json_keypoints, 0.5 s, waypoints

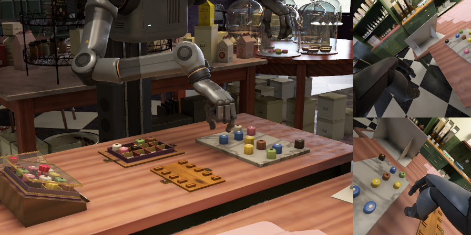R 620 -272 92, 0 0 -100, 100 1 0, 19, tips 16 22 123, 26 70 125, 6 44 75, -13 40 66. L 451 244 291, 0 0 -100, -100 0 0, 32, tips 17 -23 124, 26 -71 125, 6 -71 124, -15 -72 121. Camera 1509 -1359 506, -67 69 -27, 72 70 -1
{"right": {"points": [619.1, -271.4, 211.7, 600.2, -271.9, 91.7, 638.9, -271.6, 91.8], "thumb": [16.5, 21.6, 123.1], "index": [25.6, 70.2, 125.0], "middle": [5.6, 43.5, 75.1], "ring": [-13.1, 40.0, 66.4]}, "left": {"points": [451.1, 243.8, 411.0, 425.4, 243.9, 291.0, 477.0, 243.9, 291.0], "thumb": [16.6, -23.0, 123.6], "index": [25.7, -71.2, 124.6], "middle": [5.6, -70.9, 124.4], "ring": [-14.8, -71.7, 121.1]}}

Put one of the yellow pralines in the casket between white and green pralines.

{"right": {"points": [680.2, -221.0, 196.5, 663.1, -223.4, 76.2, 701.4, -219.0, 76.8], "thumb": [16.6, 21.2, 123.1], "index": [26.0, 70.2, 125.0], "middle": [5.6, 43.5, 75.2], "ring": [-13.2, 40.1, 66.0]}, "left": {"points": [450.9, 243.9, 411.0, 425.2, 244.0, 291.0, 476.8, 243.9, 291.0], "thumb": [16.7, -22.7, 123.6], "index": [25.7, -71.4, 124.6], "middle": [5.6, -70.8, 124.4], "ring": [-15.1, -71.2, 121.1]}}
